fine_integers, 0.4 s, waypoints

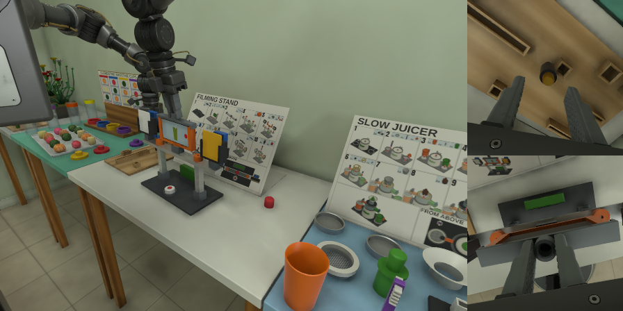R 431 56 270, 20 3 -98, 17 -98 0, 22. L 502 410 102, 0 0 -100, 81 59 -1, 46. Base. Camera 109 -587 448, 60 69 -41, 76 -64 2
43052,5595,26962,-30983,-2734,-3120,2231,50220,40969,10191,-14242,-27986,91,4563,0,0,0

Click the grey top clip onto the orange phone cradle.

43081,5525,27452,-30991,-2739,-3016,1177,50297,40967,10241,-14237,-27981,106,4563,2,0,3
